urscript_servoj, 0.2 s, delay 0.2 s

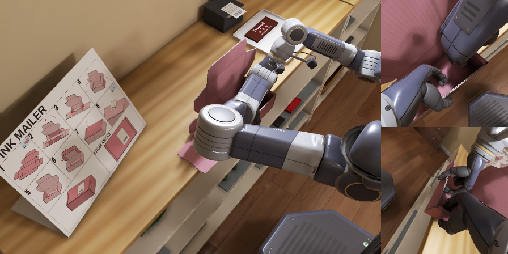R joints 39 45 -62 93 65 -85 -51, 469 -91 827, 10 -6 -99, 9 99 -5, 8, tips 14 32 124, 23 54 123, 6 55 122, -10 43 53, -22 42 50. L joints 21 93 -109 96 77 -60 74, 439 17 823, -37 -4 -93, -92 15 36, 37, tips 14 -17 124, 23 -70 124, 6 -69 124, -10 -41 64, -21 -39 59. Torso joints 513. Base. Camera 82 767 1816, 38 -48 -79, -77 -63 1
servoj([0.6753, 0.7861, -1.0776, 1.6225, 1.1406, -1.4920, -0.8839]) # right
rq_move(234) # right
set_thumb([0.014, 0.032, 0.124]) # right
set_index([0.023, 0.054, 0.123]) # right
set_middle([0.006, 0.055, 0.122]) # right
set_ring([-0.010, 0.043, 0.053]) # right
set_little([-0.022, 0.042, 0.050]) # right
servoj([0.3652, 1.6216, -1.9072, 1.6679, 1.3367, -1.0475, 1.2863]) # left
rq_move(157) # left
set_thumb([0.014, -0.017, 0.124]) # left
set_index([0.023, -0.070, 0.124]) # left
set_middle([0.006, -0.069, 0.124]) # left
set_ring([-0.010, -0.041, 0.064]) # left
set_little([-0.021, -0.039, 0.059]) # left
set_torso([0.513])
set_base([0.000, 0.000, 0.0000])

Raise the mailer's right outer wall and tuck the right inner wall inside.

servoj([0.6703, 0.8225, -1.0675, 1.6267, 1.1777, -1.5164, -0.8501]) # right
rq_move(161) # right
set_thumb([0.015, 0.019, 0.124]) # right
set_index([0.024, 0.071, 0.125]) # right
set_middle([0.006, 0.072, 0.124]) # right
set_ring([-0.010, 0.041, 0.059]) # right
set_little([-0.022, 0.040, 0.054]) # right
servoj([0.3618, 1.6077, -1.9203, 1.6627, 1.3459, -1.0498, 1.2786]) # left
rq_move(152) # left
set_thumb([0.014, -0.019, 0.124]) # left
set_index([0.023, -0.073, 0.125]) # left
set_middle([0.006, -0.072, 0.125]) # left
set_base([0.000, 0.000, -0.0003])
